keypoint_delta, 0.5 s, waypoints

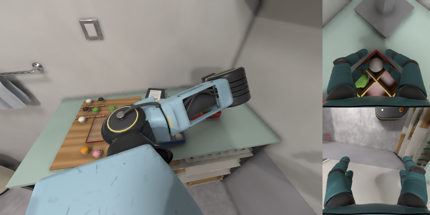R 474 316 -124, 0 100 0, -35 0 94, 112, tips 19 -66 131, 19 66 131, -19 66 131, -19 -66 131. L 326 512 623, 35 84 42, 77 0 -63, 37, tips 19 27 131, 19 -26 131, -19 -25 131, -19 25 131. Base. Head 70 44. Camera 559, 0 70 72, 100 0 0

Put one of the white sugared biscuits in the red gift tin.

R500499500 L473447488502500497494500502t500500500i500500500m500496501r500502501 B500500500 E499500
